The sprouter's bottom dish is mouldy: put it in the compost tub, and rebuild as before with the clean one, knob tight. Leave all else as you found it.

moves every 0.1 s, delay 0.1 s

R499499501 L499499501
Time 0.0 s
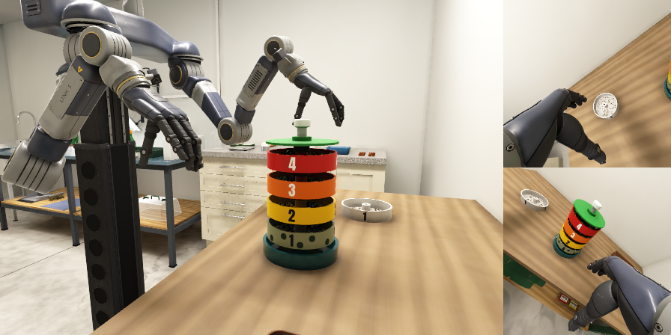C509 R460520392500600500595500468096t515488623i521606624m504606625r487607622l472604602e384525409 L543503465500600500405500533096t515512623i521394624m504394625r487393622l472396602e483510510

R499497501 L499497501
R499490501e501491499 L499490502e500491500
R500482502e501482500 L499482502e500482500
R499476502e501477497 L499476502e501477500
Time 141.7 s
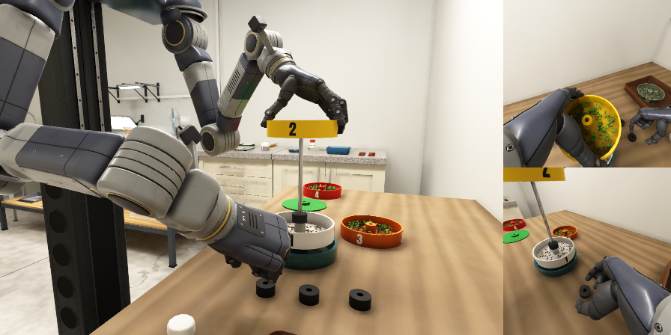C509 R500552357495581559600500509027t515518624i515576626m507543574r490540566l479539560e407513354 L522503394484588456407501537096t516524616i521383618m505383620r488387618l472393601e474514473

L499503501
hold
hold
L498501501
L497500501
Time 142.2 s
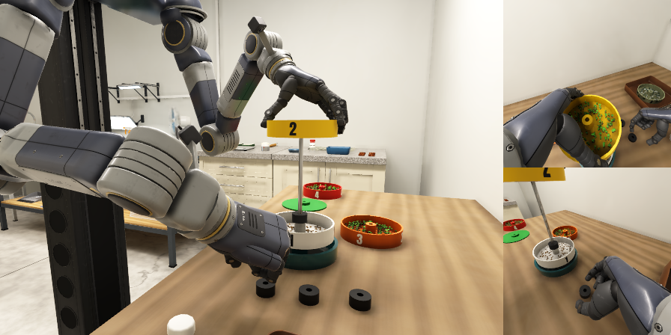C509 R500552357495581559600500509027t515518624i515576626m507543574r490540566l479539560e407513354 L522503394484588456407502537096t517524616i521382617m505383620r488387618l472393601e474514473

hold
L499499500500500500500
R498499501
L500499500
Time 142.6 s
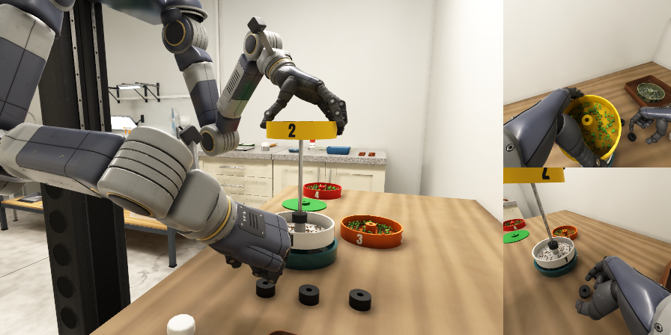C509 R501552357495581559600500509027t515518624i515576626m507543574r490540566l479539560e407513354 L522504394484588456407501537096t516524616i521383618m505383620r488387618l472393601e474514473

L500499501
L500499502
Lt497497501i498511505m501503501r501506502
L499499502
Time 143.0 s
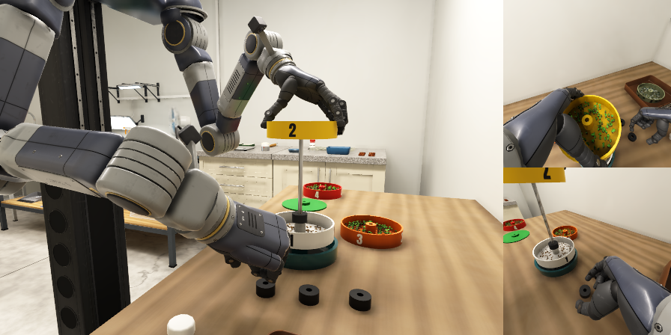C509 R500552357495581559600500509027t515518624i515576626m507543574r490540566l479539560e407513354 L522504394484588456407501537096t516524616i521383618m505383620r488387618l472393601e474514473

L498500502
L499502501
L499501500
hold
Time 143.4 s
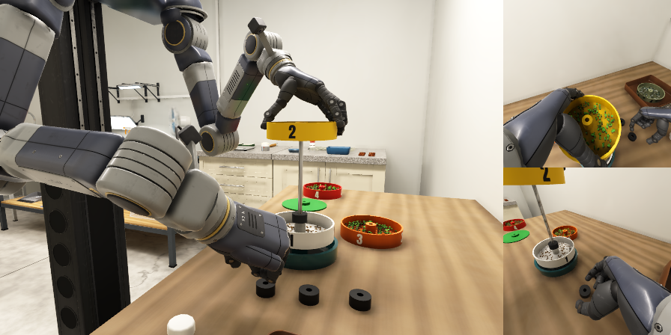C509 R500552357495581559600500509027t515518624i515576626m507543574r490540566l479539560e407513354 L522504394484588456407501537096t515523617i521382618m505383620r488387618l472393601e473514473

hold
hold
R502502502 L499505501
R505506503 L499512501
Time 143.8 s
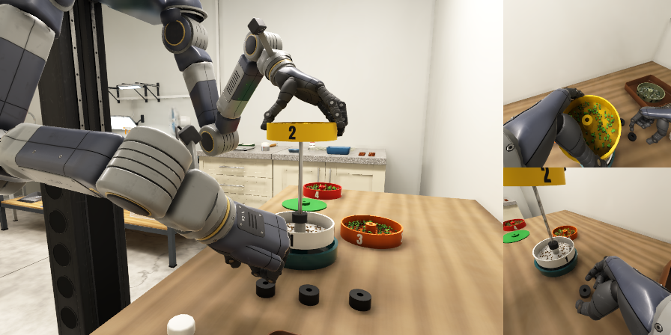C509 R500552357495581559600500509027t515518624i515576626m507543574r490540566l479539560e407513354 L522505394484588456407501537096t515523617i521382618m505383620r488387618l472393601e473514473

R507510503 L500524501
R508513504 L500534501
R505514503e504498494 L499540501
R502514501 L499542501t499498501i498512505m500503501
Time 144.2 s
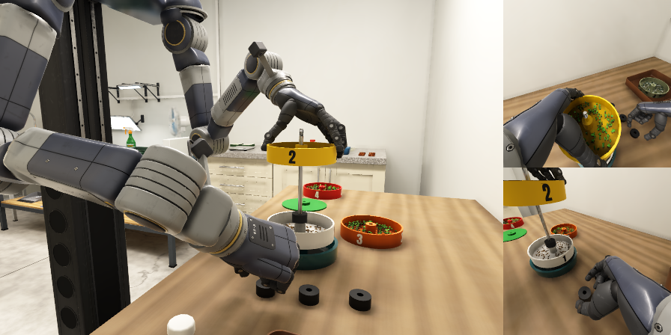C509 R504557359494581559600500509027t515518624i515576626m507543574r490540566l479539560e409512353 L522517394483588456407501537096t515523617i521382618m505383620r488387618l472393601e466517476

R500512500 L499542501
R499509501 L499539501
R499505501 L499531501
R499501501 L499522501
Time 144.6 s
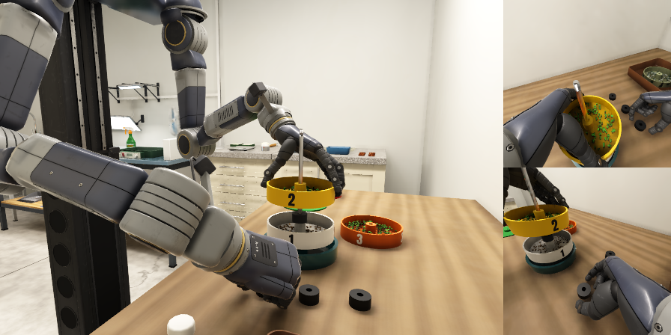C509 R504562358495581559600500509027t515518624i515576626m507543574r490540566l479539560e410512352 L522535394483588456407501537096t516524617i521382618m504383620r487387619l472393601e456518480

L499514501
L499508501t497497500m501503500
L499503501
hold
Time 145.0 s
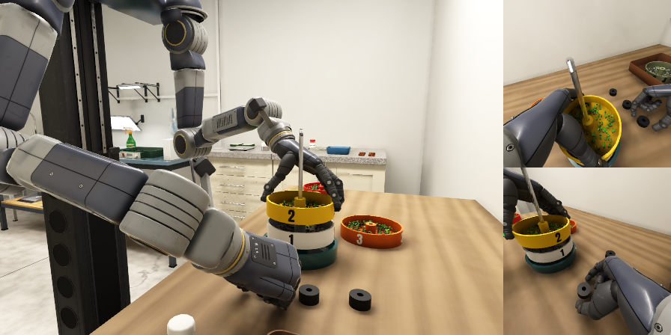C509 R504562358495581559600500509027t515518624i515576626m507543574r490540566l479539560e410512352 L522541394484588456407501537096t517524617i521382618m504383620r487388619l472393601e453518481

hold
R499501501t500504500i500496500 Lt496498501i499509504m501502501r501504502
R500502501i500495500 Lt499499500i500503501m500501500r500501501
R500501501t500504500i500495500 Lt499501499i500499499m500499499r500499500l500499499
